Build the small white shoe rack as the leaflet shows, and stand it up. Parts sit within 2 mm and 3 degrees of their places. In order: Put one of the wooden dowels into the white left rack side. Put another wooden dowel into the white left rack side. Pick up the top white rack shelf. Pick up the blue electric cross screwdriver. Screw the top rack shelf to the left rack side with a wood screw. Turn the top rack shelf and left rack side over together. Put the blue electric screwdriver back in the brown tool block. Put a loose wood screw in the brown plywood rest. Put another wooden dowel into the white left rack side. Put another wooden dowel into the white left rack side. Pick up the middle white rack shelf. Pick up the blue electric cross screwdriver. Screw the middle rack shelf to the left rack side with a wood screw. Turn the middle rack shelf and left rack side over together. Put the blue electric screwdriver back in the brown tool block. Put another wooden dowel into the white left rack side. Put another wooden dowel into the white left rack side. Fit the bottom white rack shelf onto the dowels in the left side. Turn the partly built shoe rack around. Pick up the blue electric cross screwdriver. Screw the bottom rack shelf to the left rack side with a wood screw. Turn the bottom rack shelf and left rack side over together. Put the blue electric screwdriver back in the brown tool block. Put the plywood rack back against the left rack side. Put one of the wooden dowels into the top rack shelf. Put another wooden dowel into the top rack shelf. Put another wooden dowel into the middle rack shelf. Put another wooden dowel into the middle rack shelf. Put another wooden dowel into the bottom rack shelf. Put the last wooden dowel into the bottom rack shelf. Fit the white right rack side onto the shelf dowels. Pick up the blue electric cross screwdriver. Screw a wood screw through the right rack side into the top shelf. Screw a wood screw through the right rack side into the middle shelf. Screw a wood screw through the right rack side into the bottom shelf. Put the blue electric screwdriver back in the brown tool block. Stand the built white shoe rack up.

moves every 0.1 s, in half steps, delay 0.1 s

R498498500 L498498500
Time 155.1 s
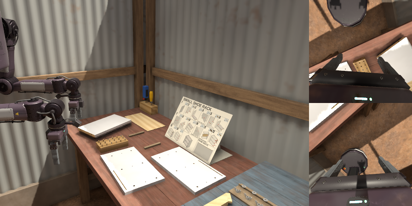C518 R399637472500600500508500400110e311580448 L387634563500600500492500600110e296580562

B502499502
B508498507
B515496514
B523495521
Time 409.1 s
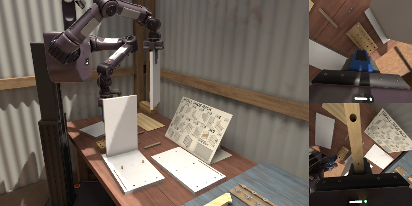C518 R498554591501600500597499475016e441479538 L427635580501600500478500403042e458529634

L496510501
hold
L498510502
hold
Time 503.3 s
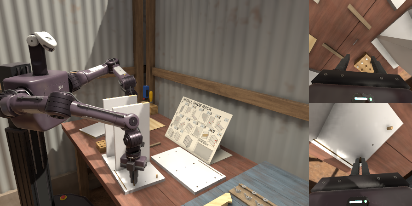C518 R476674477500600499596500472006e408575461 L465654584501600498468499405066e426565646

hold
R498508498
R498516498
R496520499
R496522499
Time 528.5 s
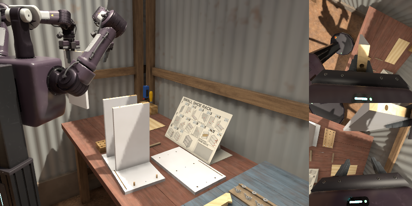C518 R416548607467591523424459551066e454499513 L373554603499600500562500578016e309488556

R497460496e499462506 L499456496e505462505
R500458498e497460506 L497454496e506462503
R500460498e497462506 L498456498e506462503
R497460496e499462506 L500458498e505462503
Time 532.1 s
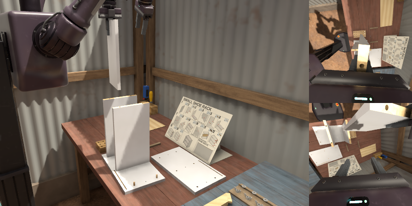C518 R487507541484591537463459584066e470457441 L449514561500600500594500533016e369446558

B497478421
L496494499 B496478423
B496479426
B497480431
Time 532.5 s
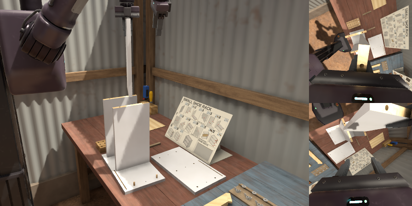C518 R504507503493591540484459590066e463457410 L471513532500600500599500510016e393446547

B498482436
B498483442
B498485449
B499488457
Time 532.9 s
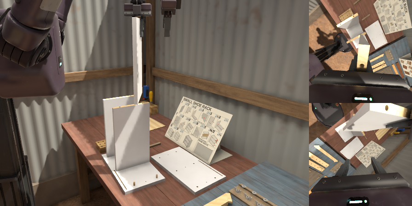C518 R511507472501591541501459591066e454457388 L484513506500600500600500492016e410446536

B499491465
B499492473
B499495482
B500498492
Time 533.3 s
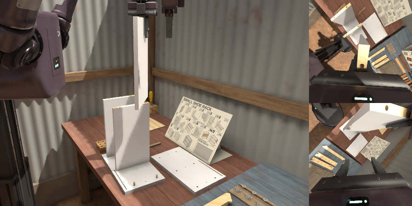C518 R512507458504591541509459591066e448457379 L488513493500600500599500483016e417446529

hold
hold
hold
hold
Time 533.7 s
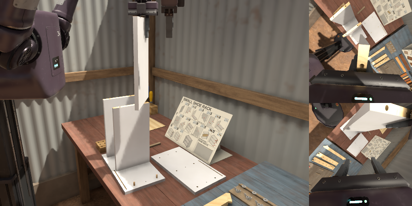C518 R512507458504591540509460591066e448457378 L488513494500600500599500483016e417446529

hold
L495494497
R496504499 L496500499
R496516501e505520507 L496514501e505518493
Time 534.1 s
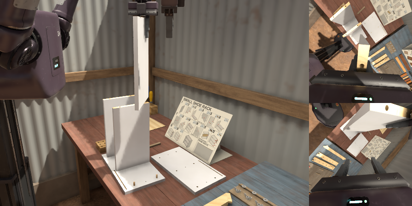C518 R512508457504591540509459591066e448457378 L488514493500600500599500483016e417447529

R496532503e503536508 L496530501e505536489
R498546502e505546505 L496540503e507546493
R498552500e508548501 L498548500e510546503
R496546499e506544501 L496544499e508544501
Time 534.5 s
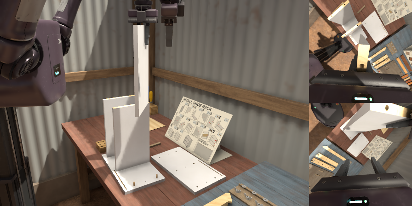C518 R512516458504591540509459591066e448464378 L488522494500600500599500483016e417453529

R496540499e505542505 L494536499e505542495
R494538499e503542506 L494532499e505542493
R494540501e505542505 L494536499e505542493
R496538501e505542507 L496536499e505542493
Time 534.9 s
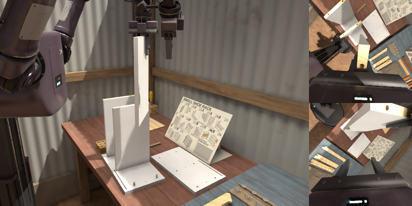C518 R512527458504591540509459591066e449476378 L488533493500600500599500483016e418465530

R496536501e503540510 L498530500e505542491
R496524501e500532512 L498520500e502534486
Le503518492
hold
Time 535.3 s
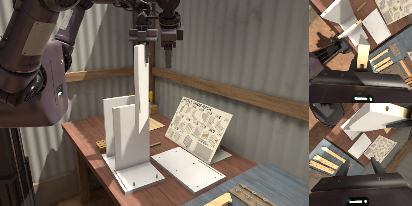C518 R512532458504591540509460591066e448482379 L488538494500600500599500483016e417471529

hold
hold
hold
L504528497498512500500
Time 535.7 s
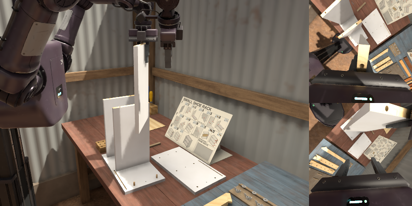C518 R512532458504591540509459591066e448482378 L488538494500600500599500483016e417471529

L507560495500526498500
R498500500 L509580495498536500500
L511588492498540502500e552536523
L511592492498542502500e555538517
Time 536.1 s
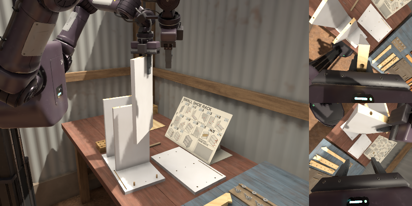C518 R512532458504591540509459591066e448482378 L491555492501600501592499460016e425477535

L511590492498544502500
L511590490498544502500
L511590490498542502500
L509586493498540502500e552544497
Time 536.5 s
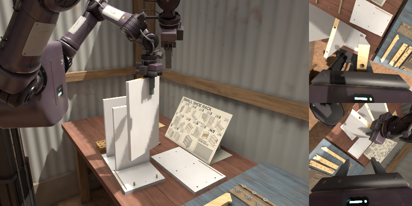C518 R512532458504591540509459591066e448482378 L494577491501600500574500432016e435484536

L509580495498538502500e550544495
L509568495498534502500e544540494
L505554495498528500500e538542499
L501542496498520500500e530536498
